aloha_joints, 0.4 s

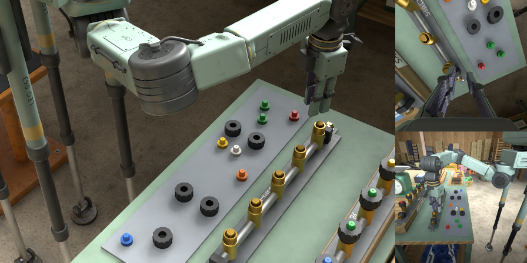R joints 35 108 -83 110 -71 90 17, 643 177 116, 0 0 -100, -87 50 0, 24. Torso joints 614. Camera 985 -719 916, -42 59 -69, 82 58 0
[0.607, 1.886, -1.445, 1.921, -1.235, 1.576, 0.288, 0.20, 0.614]

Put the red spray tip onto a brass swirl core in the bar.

[0.524, 1.873, -1.501, 2.057, -1.271, 1.491, 0.484, 0.20, 0.614]
